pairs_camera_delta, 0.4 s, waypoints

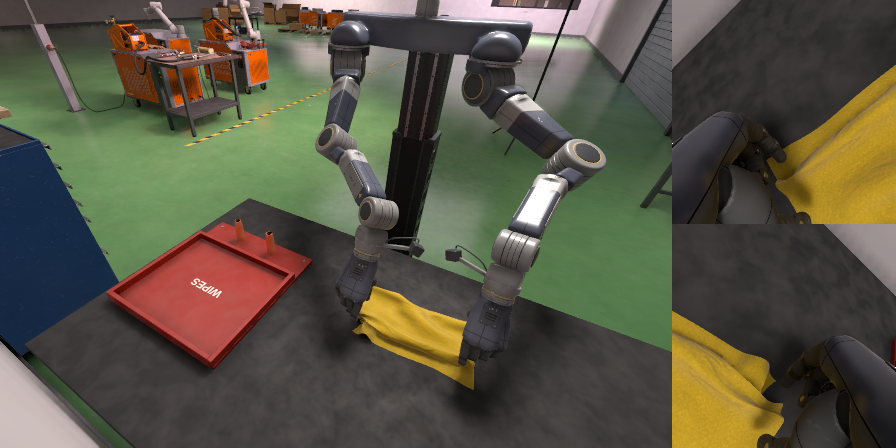R 61 200 751, 5 71 70, -49 63 -60, 32, tips 15 15 124, 15 79 125, 6 44 74, -10 40 66, -22 39 60. L 281 264 671, 5 71 70, 49 -63 60, 34, tips 15 -13 124, 15 -81 125, 6 -43 74, -10 -40 66, -21 -39 60. Base. Camera 654, 3 -80 -59

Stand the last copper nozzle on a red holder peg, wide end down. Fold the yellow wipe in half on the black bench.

R: position x=-2 y=+4 z=+5 rotation rx=+0.8 ry=+0.3 rz=-0.5 grip=+8 thumb thumb_x=+0 thumb_y=-5 thumb_z=+0 index index_x=+0 index_y=+5 index_z=+0 middle middle_x=+0 middle_y=+0 middle_z=+0 ring ring_x=+0 ring_y=+0 ring_z=-1 little little_x=+0 little_y=+0 little_z=+0 | L: position x=-7 y=-4 z=+8 rotation rx=+1.2 ry=+0.4 rz=-0.5 grip=+6 thumb thumb_x=+0 thumb_y=+3 thumb_z=+0 index index_x=+0 index_y=-3 index_z=+0 middle middle_x=+0 middle_y=+0 middle_z=+0 little little_x=-1 little_y=+0 little_z=+0 | base forward=+0 left=+0 turn_left=+0.0
